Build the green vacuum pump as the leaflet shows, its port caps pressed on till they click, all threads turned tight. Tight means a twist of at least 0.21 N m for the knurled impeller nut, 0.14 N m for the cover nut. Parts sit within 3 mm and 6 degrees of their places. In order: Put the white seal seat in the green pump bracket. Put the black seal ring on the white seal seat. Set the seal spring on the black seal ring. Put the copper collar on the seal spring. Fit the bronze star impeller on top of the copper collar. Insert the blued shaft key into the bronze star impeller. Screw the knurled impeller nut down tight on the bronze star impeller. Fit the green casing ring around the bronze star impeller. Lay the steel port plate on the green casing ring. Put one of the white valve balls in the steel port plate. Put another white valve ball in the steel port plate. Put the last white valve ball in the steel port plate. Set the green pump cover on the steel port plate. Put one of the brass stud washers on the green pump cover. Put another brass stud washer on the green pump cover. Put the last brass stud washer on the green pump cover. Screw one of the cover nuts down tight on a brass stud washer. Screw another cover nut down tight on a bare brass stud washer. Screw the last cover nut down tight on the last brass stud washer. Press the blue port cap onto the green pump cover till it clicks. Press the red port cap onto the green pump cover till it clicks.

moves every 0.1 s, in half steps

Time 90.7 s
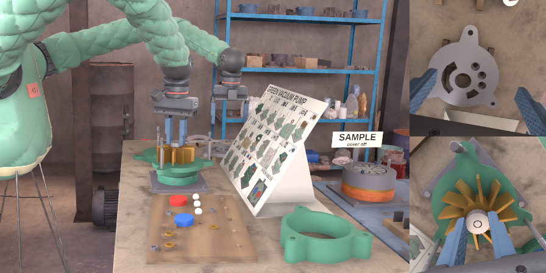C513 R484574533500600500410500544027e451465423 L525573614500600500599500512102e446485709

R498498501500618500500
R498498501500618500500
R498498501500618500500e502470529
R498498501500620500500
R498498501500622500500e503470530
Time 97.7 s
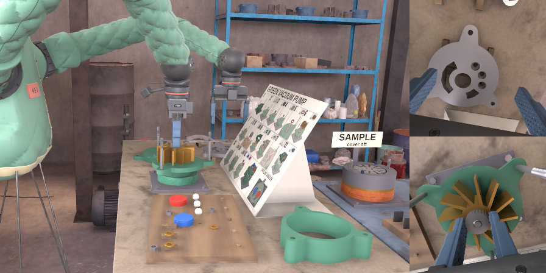C513 R484574533500600500493500600029e449457428 L525573614500600500599500512102e446485709

R498498501500426500490
hold
hold
R499498502499498498494
hold
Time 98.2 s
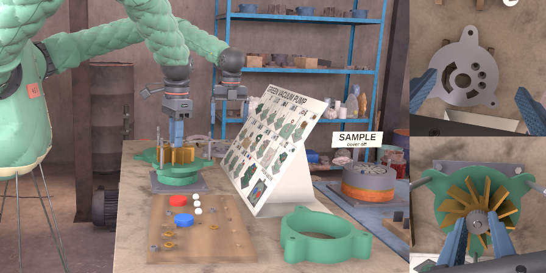C513 R484574533500600500457500590027e450460426 L525573614500600500599500512102e446485709

hold
R498498501500502500490
R498498501500510500500
R498498501500518500500
R498498501500524500500
R498498501500524500500
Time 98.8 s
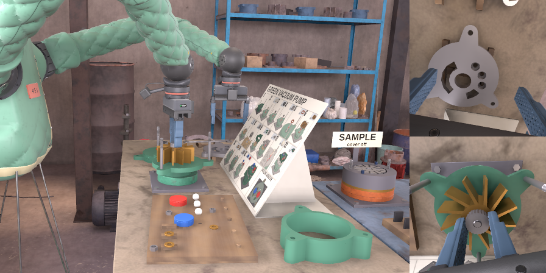C513 R484574533500600500465500594028e450460426 L525573614500600500599500512102e446485709

R498498501500518500500
hold
hold
hold
R498498501500506500512
hold
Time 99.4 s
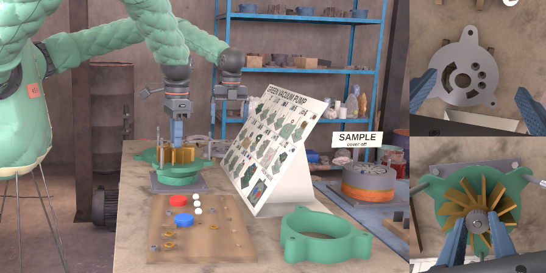C513 R484574533500600500469500595028e450459426 L525573614500600500599500512102e446485709

hold
hold
R496496501
R496474501
R498444501
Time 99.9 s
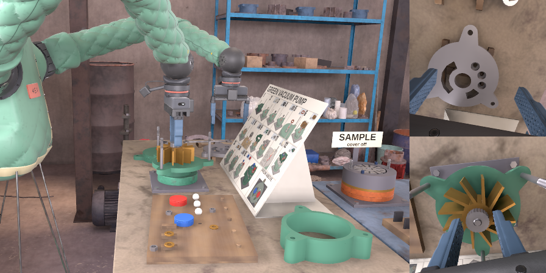C513 R484571533500600500471500596040e449458426 L525573614500600500599500512102e446485709

R502424493
R507422481500500500540e472492477
R519442457500502500540e471510463
R533470432498504501540e471526450
R543492411498506501533e469540444
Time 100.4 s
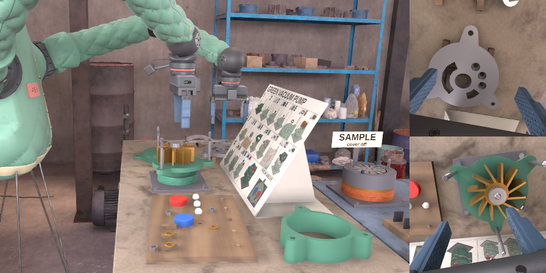C513 R489558522500600500473500596080e439458417 L524573614500600500599500512102e446485709

R549500403e469544442
R551504396499506498500e467546445
R552504398499506498500e471546450
R553506402499506498500e478544460
R553512402e482540468
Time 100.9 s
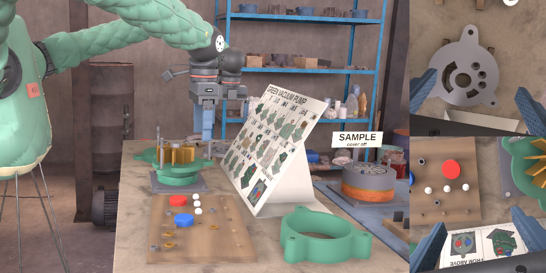C513 R503560496500600500477500597084e428469401 L524573614500600500599500512102e446485709

R555516403498504499500e488540472
R556520405
R556522405498504501500
R558524404
R558524404499504498500
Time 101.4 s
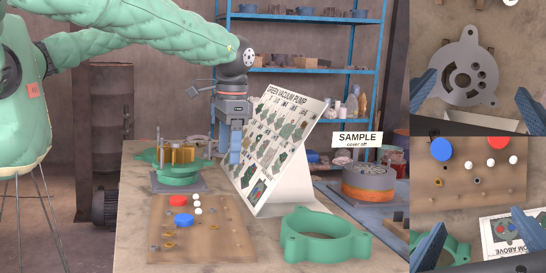C513 R518566471500600500480500598084e423479393 L525573614500600500599500512102e446485709

R559524408499504498500e513528496
R567528416e529522508
R579532434498502499500e551510525
R590536459498502499500
R600540486
